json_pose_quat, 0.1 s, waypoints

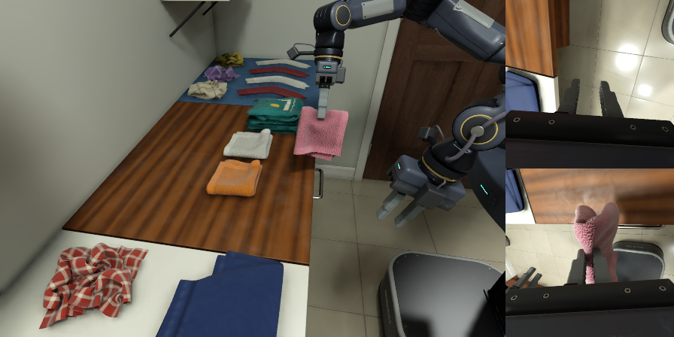R 583 0 986, 0 43 -90, 0 -90 -43, 10. L 433 262 911, 35 0 -94, -94 -1 -35, 28. Base. Camera 598 720 1349, 18 -77 -61, -98 -21 -3
{"right": {"position": [0.583, 0.000, 0.986], "rotation": [0.220, -0.976, -0.001, 0.000], "gripper": 0.010}, "left": {"position": [0.433, 0.262, 0.911], "rotation": [0.124, -0.698, 0.694, -0.125], "gripper": 0.028}, "base": [0.000, 0.000, 0.000]}

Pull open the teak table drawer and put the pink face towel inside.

{"right": {"gripper": 0.006}, "left": {"position": [0.436, 0.237, 0.901], "rotation": [0.122, -0.698, 0.695, -0.123]}}
